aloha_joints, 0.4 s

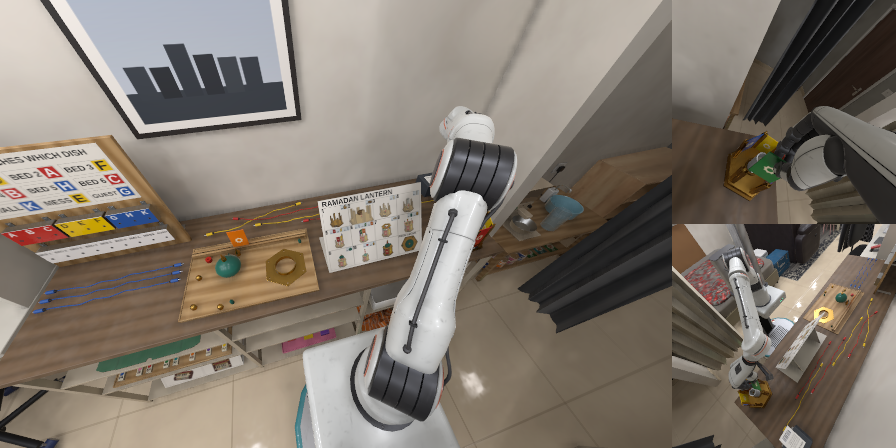R joints 38 35 73 -65 81 68, 524 -527 1045, -2 -3 -100, -42 -91 4, 0, tips 21 58 176, 33 76 177, 9 77 177, -14 60 80, -31 60 72. Torso joints 531. Base. Head -15 48. Camera 18 134 1597, 65 -17 -74, -26 -97 0
[0.655, 0.610, 1.269, -1.129, 1.420, 1.190, 0.00, 0.021, 0.058, 0.176, 0.033, 0.076, 0.177, 0.009, 0.077, 0.177, -0.014, 0.060, 0.080, -0.031, 0.060, 0.072, 0.531, 0.000, 0.000, 0.000, -0.260, 0.837]

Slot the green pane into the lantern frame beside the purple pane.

[0.652, 0.612, 1.296, -1.135, 1.395, 1.238, 0.00, 0.024, 0.080, 0.167, 0.031, 0.065, 0.174, 0.008, 0.067, 0.173, -0.015, 0.061, 0.080, -0.031, 0.059, 0.072, 0.531, 0.000, 0.000, 0.000, -0.261, 0.837]
